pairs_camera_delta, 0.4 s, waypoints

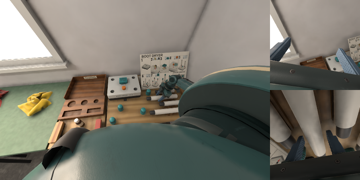R 194 60 740, -34 62 71, 10 77 -63, 53. L -330 -141 117, 6 -64 76, 92 34 21, 110. Base. Head -32 50. Camera 1419, 0 -64 -77

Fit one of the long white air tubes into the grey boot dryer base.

R: position x=+0 y=+0 z=+0 grip=-28 | L: position x=+0 y=+0 z=+0 | base forward=+0 left=+0 turn_left=+0.0
